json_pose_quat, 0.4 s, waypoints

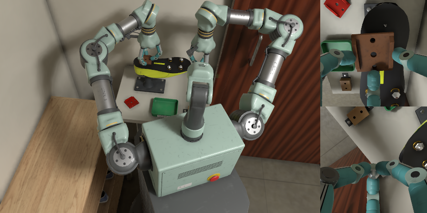R 395 -201 246, 0 0 -100, 100 0 0, 10, tips 0 -13 145, 11 5 145, -12 6 145. L 528 -15 206, 0 0 -100, 100 7 0, 39, tips 0 36 146, 27 -20 145, -11 -6 140. Base. Camera -371 238 1069, 57 -20 -79, -31 -95 1
{"right": {"position": [0.395, -0.201, 0.246], "rotation": [0.003, -0.705, -0.709, 0.000], "gripper": 0.010, "thumb": [0.000, -0.013, 0.145], "index": [0.011, 0.005, 0.145], "middle": [-0.012, 0.006, 0.145]}, "left": {"position": [0.528, -0.015, 0.206], "rotation": [0.001, -0.682, -0.731, 0.000], "gripper": 0.039, "thumb": [0.000, 0.036, 0.146], "index": [0.027, -0.020, 0.145], "middle": [-0.011, -0.006, 0.140]}, "base": [0.000, 0.000, 0.000]}

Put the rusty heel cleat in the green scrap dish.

{"right": {"position": [0.395, -0.200, 0.246], "rotation": [0.002, -0.705, -0.709, 0.001], "gripper": 0.000, "thumb": [0.002, 0.008, 0.133], "index": [-0.008, -0.010, 0.131], "middle": [-0.001, -0.004, 0.137]}, "left": {"position": [0.424, -0.005, 0.188], "rotation": [-0.002, -0.760, -0.650, 0.003], "gripper": 0.024, "thumb": [0.000, 0.019, 0.141], "index": [0.013, 0.001, 0.138]}}
